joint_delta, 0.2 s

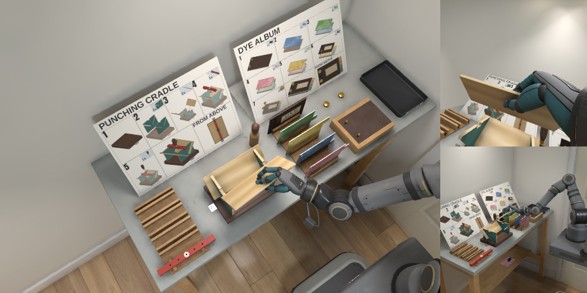R joints 52 43 72 133 -17 -49 -4, 516 206 205, 55 64 -54, 70 -1 71, 2, tips 13 30 105, 17 43 106, 3 45 105. Torso joints 565. Base. Camera 264 466 1155, 38 -22 -90, -55 -84 -3

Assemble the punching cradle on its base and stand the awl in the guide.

R499501499498500501500498t504517494i500494497m500498499 B461500500
